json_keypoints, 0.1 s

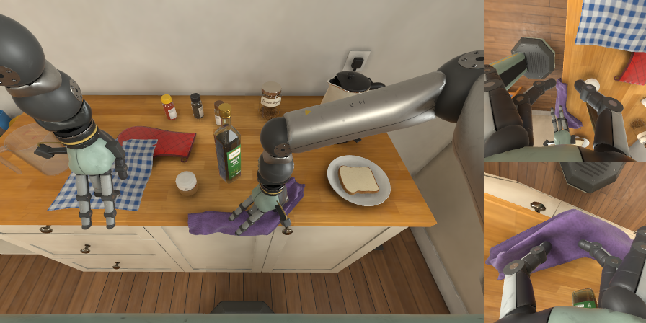R 416 -71 930, 0 0 -100, -43 90 0, 42, tips 0 -31 145, 23 103 129, 0 29 146, -23 103 129. L 400 281 1117, -1 1 -100, 100 0 -1, 29, tips 0 24 145, 23 -102 130, 0 -22 146, -23 -100 131. Base. Head 0 52. Camera 130 2 1544, 61 0 -79, 0 -100 0
{"right": {"points": [416.3, -70.1, 1050.3, 429.4, -98.6, 930.4, 402.7, -42.4, 930.3], "thumb": [0.0, -31.1, 144.9], "index": [23.0, 102.6, 129.1], "middle": [0.0, 28.9, 146.0], "ring": [-23.0, 102.6, 129.1]}, "left": {"points": [400.3, 280.4, 1237.5, 423.9, 281.4, 1117.3, 375.2, 281.5, 1117.6], "thumb": [0.0, 24.2, 144.7], "index": [23.0, -101.6, 130.1], "middle": [0.0, -22.3, 146.1], "ring": [-23.0, -100.5, 131.1]}, "base": [0.0, 0.0, 0.000], "head": [0.002, 0.907]}

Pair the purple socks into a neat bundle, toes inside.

{"right": {"points": [416.2, -70.5, 1048.6, 429.6, -99.4, 928.7, 402.4, -42.3, 928.6], "thumb": [0.0, -30.9, 144.8], "index": [23.0, 102.6, 128.6], "middle": [0.0, 28.8, 146.3], "ring": [-23.0, 102.6, 128.6]}, "left": {"points": [400.6, 280.4, 1237.3, 424.4, 281.4, 1117.1, 375.1, 281.4, 1117.5], "thumb": [0.0, 24.6, 144.9], "index": [23.0, -102.6, 128.9], "middle": [0.0, -22.7, 146.2], "ring": [-23.0, -103.5, 128.1]}, "base": [-0.1, 0.0, 0.000]}
